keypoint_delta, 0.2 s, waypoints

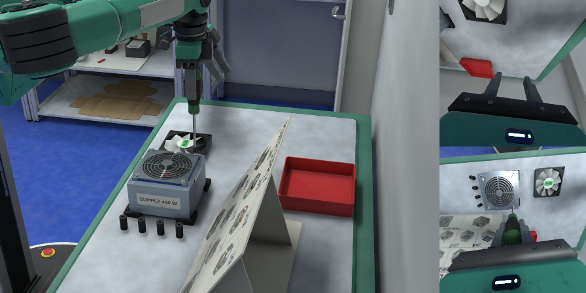R -61 521 1103, 1 100 0, 10 0 99, 29. L 5 593 1361, 54 82 -17, 30 0 95, 50. Base. Camera 795, 0 52 86, 100 0 0

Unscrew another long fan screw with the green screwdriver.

R499500491495500532504500470 L500500500 B500500500
